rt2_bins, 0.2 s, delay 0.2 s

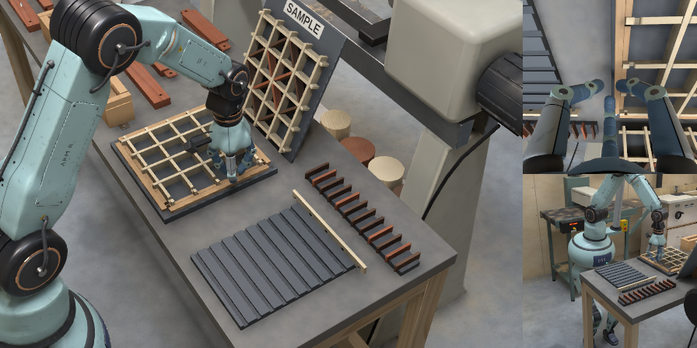R 435 112 71, 1 -3 -100, 52 85 -2, 20, tips 0 -18 146, 16 9 146, -15 9 146. Base. Camera -65 -781 1092, 38 59 -71, 84 -55 -1

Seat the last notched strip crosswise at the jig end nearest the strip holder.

0 140 108 128 129 128 101 220 128 128 128 128 128 128 128 128 128 128 128 128
